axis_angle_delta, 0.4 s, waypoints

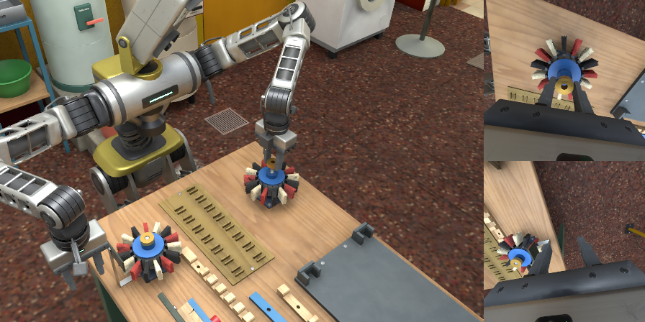R 439 -420 188, 0 0 -100, -6 -100 0, 50. L 404 160 138, 0 0 -100, 100 2 0, 32. Base. Camera 1052 -566 1010, -54 51 -67, 67 74 2

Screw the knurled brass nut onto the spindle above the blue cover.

right position: 0.0 0.0 0.0
left position: 0.0 0.0 -0.6; rotation: 0.00 -0.14 -0.99 0.1; gripper: 2.3
